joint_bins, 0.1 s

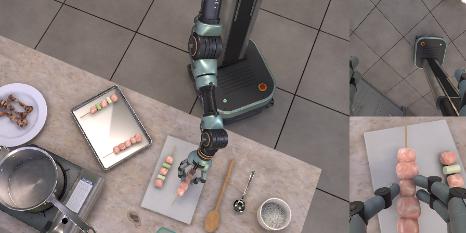R joints 30 21 49 -9 -61 136, 602 -546 72, 26 -47 -84, -79 -61 10, 19, tips 0 -19 145, 12 15 146, -12 19 146. L joints 13 121 139 -59 77 -49, 314 326 470, 0 0 -100, 0 -100 0, 126, tips 0 75 145, 12 -74 147, -12 -74 147. Torso joints 894. Camera 858 -697 1585, -31 12 -94, 36 93 0

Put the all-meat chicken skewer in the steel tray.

130 127 121 126 133 129 9 128 128 128 128 128 128 128 128 128 128 127 128 128 129 128 255 128 128 128 128 128 128 128 128 128 133
